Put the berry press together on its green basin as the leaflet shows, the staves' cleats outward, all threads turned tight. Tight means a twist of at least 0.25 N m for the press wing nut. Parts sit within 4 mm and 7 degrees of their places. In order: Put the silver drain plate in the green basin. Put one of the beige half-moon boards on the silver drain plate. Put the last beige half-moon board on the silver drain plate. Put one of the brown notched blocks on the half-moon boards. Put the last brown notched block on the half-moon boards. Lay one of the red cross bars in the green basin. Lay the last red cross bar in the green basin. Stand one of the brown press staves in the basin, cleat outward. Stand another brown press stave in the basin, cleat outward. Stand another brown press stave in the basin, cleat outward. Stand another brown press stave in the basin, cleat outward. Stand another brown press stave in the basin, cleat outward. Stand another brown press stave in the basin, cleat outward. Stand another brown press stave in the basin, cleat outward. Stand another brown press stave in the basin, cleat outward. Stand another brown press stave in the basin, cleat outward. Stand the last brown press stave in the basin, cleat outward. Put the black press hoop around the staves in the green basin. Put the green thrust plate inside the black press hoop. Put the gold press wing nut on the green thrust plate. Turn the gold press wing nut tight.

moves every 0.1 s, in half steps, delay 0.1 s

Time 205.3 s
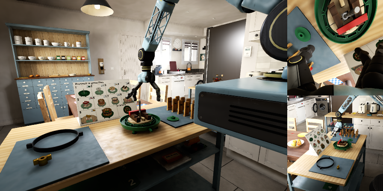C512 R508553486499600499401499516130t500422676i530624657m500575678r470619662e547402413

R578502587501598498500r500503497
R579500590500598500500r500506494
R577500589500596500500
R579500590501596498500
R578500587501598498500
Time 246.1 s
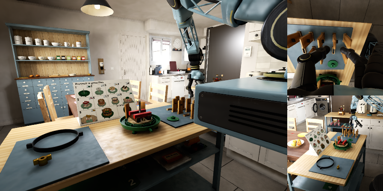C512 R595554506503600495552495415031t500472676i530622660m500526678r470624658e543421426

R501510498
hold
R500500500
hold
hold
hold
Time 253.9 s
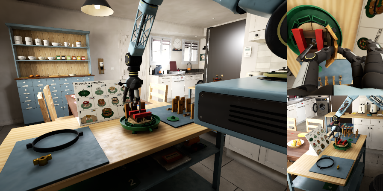C512 R485560478497600506454494589003t500487674i530600675m500513677r470605672e526407404

Rm500500499
Rt500499499m500500499
Rt500499500i500502499m500500499r500501499
Rt500495500i500503498m500504500r500503498
R502496501t500488501i500513492m500509500r500512492
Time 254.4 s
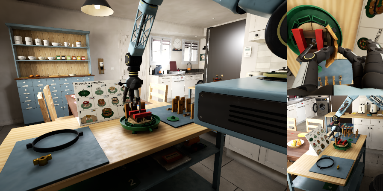C512 R485560478497600506454494589008t500485675i530600675m500516678r470604673e526407404

R502482501t500487501i500514491m500511500r500511492
R505466503t500491501i500514490m500507501r500515488
R518452514i500511491
R535448528i500510492r500510493
R566452551498498499500i500508494
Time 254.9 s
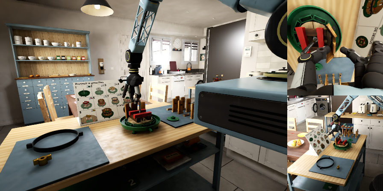C512 R486554479497600506454494589030t500473676i530617664m500526678r470613666e528404403

R591464568
R607482584500498500500r500506494
R612494589500496500500i500501499e557512546
R616500589e555520550
R616500589500498500500
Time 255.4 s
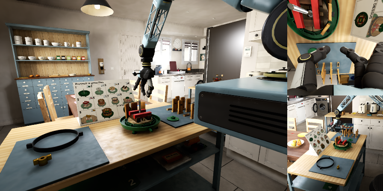C512 R509547496498600505452494588031t500472676i530623658m500526678r470622658e542402410

R618500590500498500500
R616500589500496500500r500501500
R616506589
R614508588500498500500
R616514589500498500500
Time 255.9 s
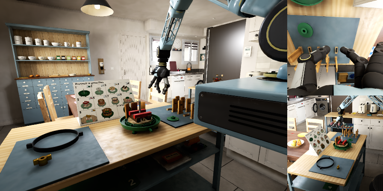C512 R539547519497600504450495586031t500472676i530623658m500526678r470626656e558410424

R612518587
R601522578500498500500
R583520565
R559514547503498499500
R537510529
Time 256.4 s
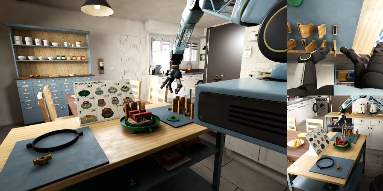C512 R565551539497600503448496585031t500472676i530623658m500526678r470625657e573424437

R519510515
R513512509
R508514506
R503516504
hold
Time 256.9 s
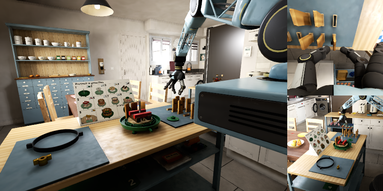C512 R572554544498600504448495585031t500472676i530623658m500526678r470625657e576429440

R500504500
hold
hold
hold
R501514498t500502500m500497500
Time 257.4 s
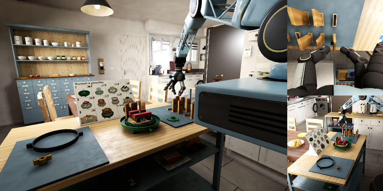C512 R572556544498600504448495585031t500472676i530623658m500526678r470625657e576430440

R502528496t500505500m500494500
R502538496
R501534498t500505500m500494500
R501528498t500505500m500494500
R500520500t500505500m500494500
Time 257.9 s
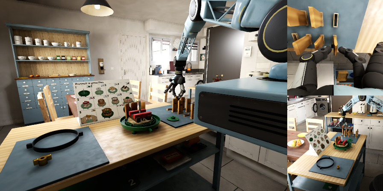C512 R572563544498600504448495585019t500477676i530623658m500520679r470625657e576433442

R500510500t500505500m500494499
Rt500505500m500494499
R500500500t500505500m500494500
Rt500501500m500499500
Rt500511495i500499500m500483492r500498502
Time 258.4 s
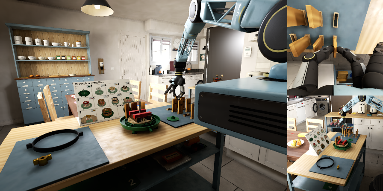C512 R572565544498600504448495585007t500483676i530623658m500513679r470625657e576435442

Rt500522489i500496503m500467480r500494505
Rt500530483i500493506m500456470r500491508
R500498500t500528484i500493505r500492507
R500488500t500528485i500495504m500457472r500492506
R500478500i500495503r500492506
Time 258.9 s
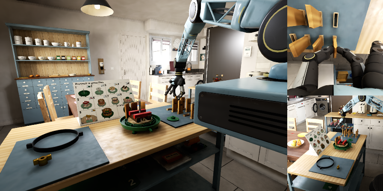C512 R572565544498600504448495585003t500485675i530613667m500511677r470617664e576435442

R501472498i500494504r500494504
R501470498
R500460500i500494504
R498446499
R490424490500492500500r500503498
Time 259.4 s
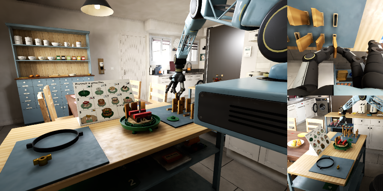C512 R572557544498600504448495585003t500485675i530605672m500511677r470604673e576431441

R477410474500480500500
R450430442500456500500
R424462412498436499500
R408490397497424501500
R406496396497422501500
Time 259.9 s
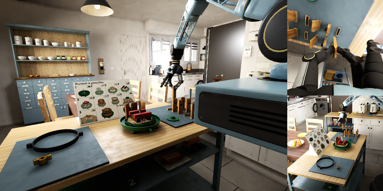C512 R561542531496600504422495562003t500485675i530603673m500511677r470604673e575414431

R409500395499422502500
R407500394500422500500
R407500394500422500500e482460461
R406500396497422501500
R406500396497424501500
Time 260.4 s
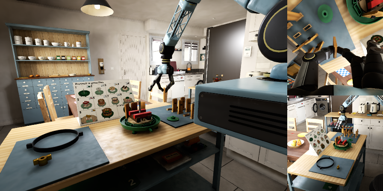C512 R537542504495600501400495497003t500485675i530603673m500511677r470604673e573401420

R406500396497424501500
R408498397499424502500
R412504401499428502500
R433524426497446501500
R457544452497464501500
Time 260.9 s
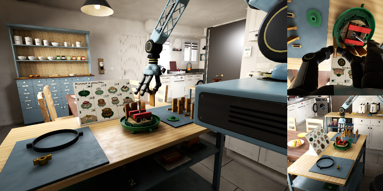C512 R513542478495600497423495437003t500485675i530603673m500511677r470604673e568394413

R483548480
R495536493
R500524500500500500500
R500520500
R502520501
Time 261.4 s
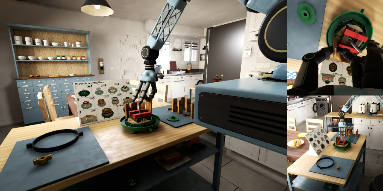C512 R509552474496600496430494428003t500485675i530603673m500511677r470604673e565399416

R503518499
hold
R500502500
hold
hold
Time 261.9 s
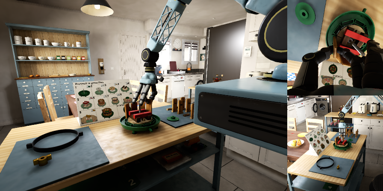C512 R510554474496600496430494428003t500485675i530603673m500511677r470605673e564401418

hold
R502500501
hold
R504502502
hold
R502504501
R500504500
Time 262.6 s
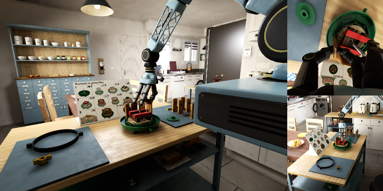C512 R510555474496600496430494429003t500485675i530603673m500511677r470605672e565401418

R500506500
R500504500
R500504500
R500504500
R500508500
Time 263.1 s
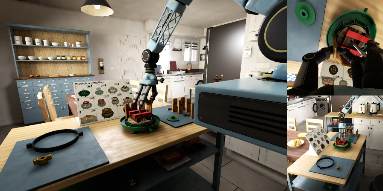C512 R510556474496600496430494429003t500485675i530603673m500511677r470605672e564401419

R500508500
R500512500
R500514500
R500516500
R500514500
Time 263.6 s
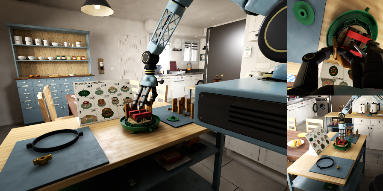C512 R510559474496600496430494429003t500485675i530603673m500511677r470605672e564403420

hold
hold
hold
Rt500521490i500501499m500466480r500502498
R500498500t500507497i500501500m500487495r500501499
Rt500499500i500501500m500500501r500501500
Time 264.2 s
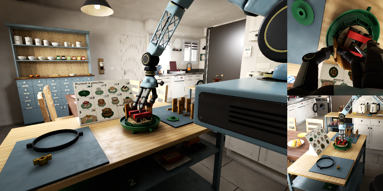C512 R510561474496600496430494429003t500485675i530603673m500511677r470604673e563404421

Ri500499500m500501500
Rr500503498
Rt500500499i500501499m500500499
Rt500497499i500506497m500502499
R500496500t500492500i500513492m500508499r500508495
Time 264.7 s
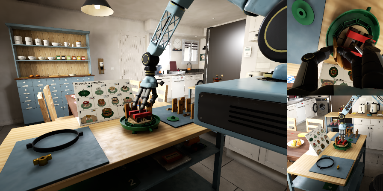C512 R510560474496600496430494429008t500483675i530598676m500514678r470604672e563404421

R500482500t500486501i500519487m500513500r500513491
R502466501500502500500t500490501i500512491m500510501r500515489
R511450506500516500500t500495501r500511491
R524442510500534500500i500507494r500506495
R553450528500558500500i500509493r500505496
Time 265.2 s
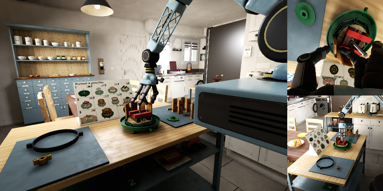C512 R511554475496600496428494431031t500472675i530615665m500525678r470619662e565400418

R583466544500576500500
R607484559500588500500i500504496r500504496
R617494566500594500500
R619500565499596497500r500502498
R619502565499596497500i500501499
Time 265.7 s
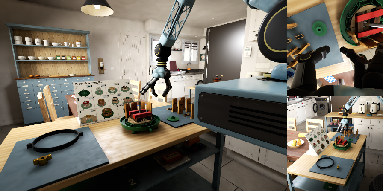C512 R532546486494600500401494491031t500472676i530624658m500526678r470623658e571395413

R617500565501594498500
R616500564501592498500
R603506557501584498500
R586516548501572498500
R556526532501552498500
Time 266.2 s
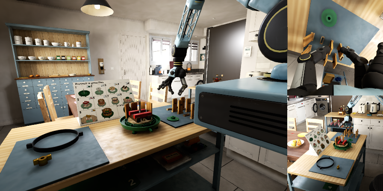C512 R561547502496600503426495567031t500472676i530625657m500526678r470625657e574398417

R530530516500534500500
R511528506500516500500
R505522503501506498500
R503518499
R500518500
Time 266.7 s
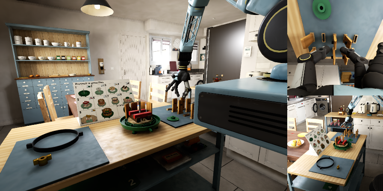C512 R570553507497600504448495585031t500472676i530625657m500526678r470625657e573403422

hold
R500504500
hold
hold
hold
R497512501t500503500m500497500
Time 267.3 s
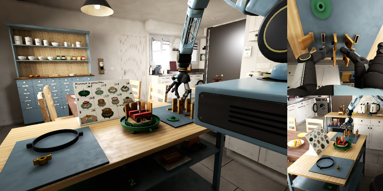C512 R570556507498600504448495585031t500472676i530625657m500526678r470625657e573404423

R496526503t500505500m500495500
R496536503t500505500
R497534501t500505500m500495500
R499526497t500505500m500495500
R501518498t500505500m500495500
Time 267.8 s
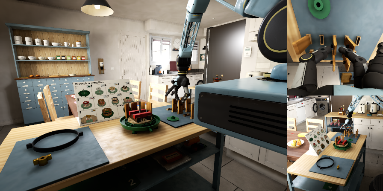C512 R569563508498600504448496585020t500477676i530625657m500520678r470625657e572408426

R500512500t500505500m500495500
R500504500t500505500m500495500
Rt500505500m500495500
Rt500505500m500495500
Rt500505498i500499501m500492497r500499501
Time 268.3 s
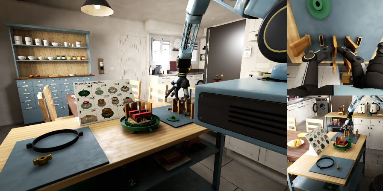C512 R569565507498600504448495585008t500483676i530625657m500514679r470625657e572409427

Rt500516493i500496504m500474487r500494505
Rt500526486i500493506m500460475r500493506
R500498500t500529483i500493506m500456470r500492506
R500490500t500530484i500492506m500456471r500492506
R500478500t500529484i500492506r500492506e494488490
R500472500i500492506r500492505e495484488
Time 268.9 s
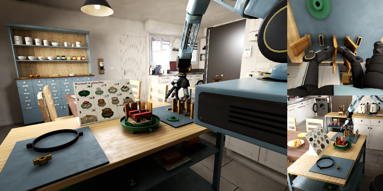C512 R569564508498600504448495585003t500486675i530617663m500512677r470616664e572409427

R500468500500498500500i500492505r500492505e499482486
R500458500500490500500i500492505r500492505e505476482
R497444496500482500500i500492505r500492505
R484422487500470500500i500492505r500492505
R468412471500458500500i500493504r500492504
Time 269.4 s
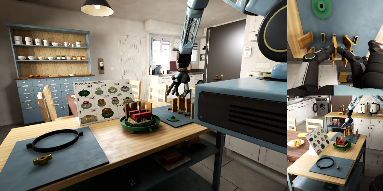C512 R569554507497600504443495582003t500486675i530605671m500512677r470604672e573403422

R436434446500450500500
R409470420499448502500
R389494410499446502500i500498500r500497501
R389498407500446500500
R391498406500446500500i500498501
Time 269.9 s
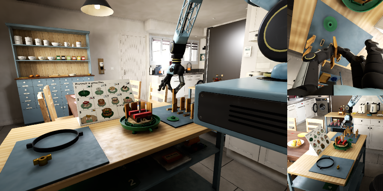C512 R551541493495600503414494551003t500486675i530598675m500512677r470596676e572391410

R391500406499446502500i500498501
R393502407497446501500
R395504412499446502500
R417522431499454502500
R444540452499462502500
